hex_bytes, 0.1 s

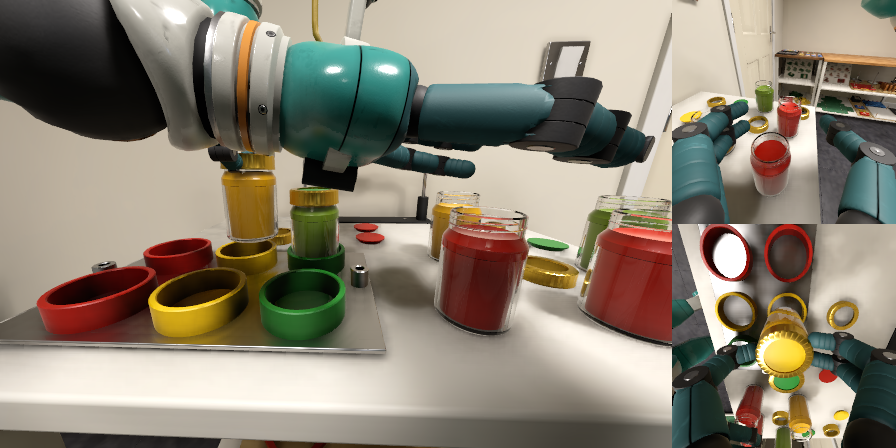R -102 0 262, 0 100 1, -3 -1 100, 48, tips 0 -33 134, 12 31 131, -12 33 132. L 115 -10 156, 97 17 15, 16 1 -99, 78, tips 0 49 145, 12 -47 147, -12 -47 147. Base. Camera 927, 0 25 97, 100 0 0

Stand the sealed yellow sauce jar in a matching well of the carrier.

800800800800800800BC3800800800800800800800800800800800800800800800603800800800800800800800800800800800800
